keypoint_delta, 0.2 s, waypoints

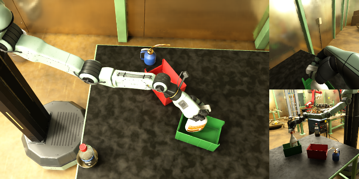R 320 1214 575, 68 69 23, 32 0 -95, 18, tips 20 38 148, 27 76 150, 5 74 149, -16 69 145. Camera 1552, -1 87 49, 100 1 0

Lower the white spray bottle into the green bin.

R500553497500501492492501521t506527490i500482494m501490496r500499500
